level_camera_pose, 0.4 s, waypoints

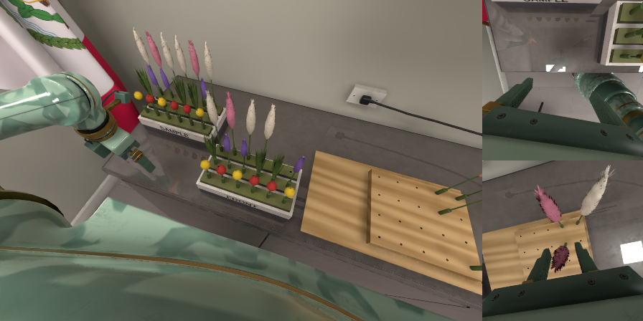R 629 423 161, 12 94 33, 94 0 -33, 46. L -284 435 264, 3 100 6, 85 0 -53, 110. Base. Camera 637, 0 86 50, 100 0 0
R657606290512594533594500467046 L429609316503600506585500447110 B500500500

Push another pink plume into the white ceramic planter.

R657606290512594533594500467016
